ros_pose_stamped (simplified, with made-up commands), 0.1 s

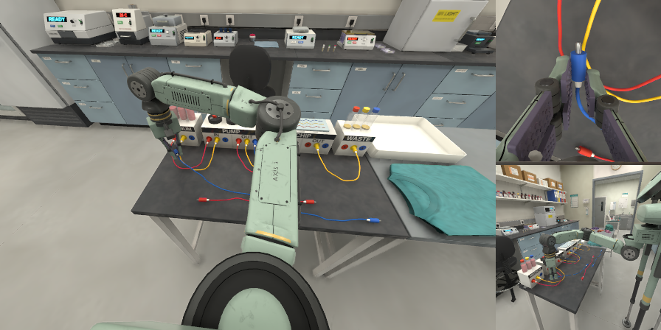R 671 316 84, -1 0 -100, 60 -80 0, 12. Base. Head 5 47. Camera 235 7 510, 68 6 -73, 9 -100 0
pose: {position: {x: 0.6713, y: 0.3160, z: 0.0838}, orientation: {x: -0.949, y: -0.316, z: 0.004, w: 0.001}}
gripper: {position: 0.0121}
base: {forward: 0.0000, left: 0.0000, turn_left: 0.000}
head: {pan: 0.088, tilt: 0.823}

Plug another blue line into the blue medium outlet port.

pose: {position: {x: 0.6976, y: 0.3133, z: 0.0828}, orientation: {x: -0.973, y: -0.233, z: -0.001, w: 0.000}}
gripper: {position: 0.0005}
base: {forward: 0.0002, left: 0.0000, turn_left: 0.000}
